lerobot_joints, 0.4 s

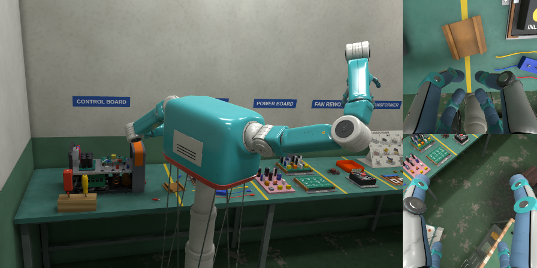R joints 31 107 30 101 -69 101 -33, 330 -453 792, 67 9 -74, -31 -87 -38, 126, tips 0 -73 123, 72 0 123, 0 72 123, -72 0 123. L joints -26 48 9 127 -131 96 32, 204 466 208, -1 1 -100, 95 31 0, 24, tips 0 19 123, 19 0 124, 0 -19 123, -19 0 124. Torso joints 662. Base. Camera -954 -1001 1011, 63 71 -32, 76 -65 8
{"right_j1.pos": 30.8, "right_j2.pos": 106.9, "right_j3.pos": 29.8, "right_j4.pos": 101.5, "right_j5.pos": -69.4, "right_j6.pos": 101.5, "right_j7.pos": -33.0, "right_grip.pos": 100, "right_thumb_x.pos": 0.0, "right_thumb_y.pos": -72.6, "right_thumb_z.pos": 123.2, "right_index_x.pos": 72.4, "right_index_y.pos": 0.0, "right_index_z.pos": 123.3, "right_middle_x.pos": 0.0, "right_middle_y.pos": 72.4, "right_middle_z.pos": 123.3, "right_ring_x.pos": -72.4, "right_ring_y.pos": 0.0, "right_ring_z.pos": 123.3, "left_j1.pos": -26.2, "left_j2.pos": 48.1, "left_j3.pos": 9.0, "left_j4.pos": 126.8, "left_j5.pos": -131.2, "left_j6.pos": 96.4, "left_j7.pos": 31.8, "left_grip.pos": 19, "left_thumb_x.pos": 0.0, "left_thumb_y.pos": 18.6, "left_thumb_z.pos": 123.3, "left_index_x.pos": 19.1, "left_index_y.pos": 0.0, "left_index_z.pos": 123.7, "left_middle_x.pos": 0.0, "left_middle_y.pos": -18.9, "left_middle_z.pos": 123.2, "left_ring_x.pos": -19.1, "left_ring_y.pos": 0.0, "left_ring_z.pos": 123.7, "t1.pos": 662.2, "forward.pos": 0.0, "left.pos": 0.0, "turn_left.pos": 0.0}

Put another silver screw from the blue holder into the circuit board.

{"right_j1.pos": 30.8, "right_j2.pos": 106.8, "right_j3.pos": 29.8, "right_j4.pos": 101.5, "right_j5.pos": -69.5, "right_j6.pos": 101.5, "right_j7.pos": -33.0, "right_grip.pos": 100, "right_thumb_x.pos": 0.0, "right_thumb_y.pos": -72.5, "right_thumb_z.pos": 123.2, "right_index_x.pos": 72.3, "right_index_y.pos": 0.0, "right_index_z.pos": 123.3, "right_middle_x.pos": 0.0, "right_middle_y.pos": 72.3, "right_middle_z.pos": 123.3, "right_ring_x.pos": -72.3, "right_ring_y.pos": 0.0, "right_ring_z.pos": 123.3, "left_j1.pos": -10.8, "left_j2.pos": 41.8, "left_j3.pos": -7.6, "left_j4.pos": 116.3, "left_j5.pos": -141.0, "left_j6.pos": 95.2, "left_j7.pos": 34.5, "left_grip.pos": 19, "left_thumb_x.pos": 0.0, "left_thumb_y.pos": 19.2, "left_thumb_z.pos": 123.3, "left_index_x.pos": 19.2, "left_index_y.pos": 0.0, "left_index_z.pos": 123.7, "left_middle_x.pos": 0.0, "left_middle_y.pos": -19.0, "left_middle_z.pos": 123.2, "left_ring_x.pos": -19.2, "left_ring_y.pos": 0.0, "left_ring_z.pos": 123.7, "t1.pos": 662.6, "forward.pos": 0.1, "left.pos": 0.0, "turn_left.pos": 0.0}
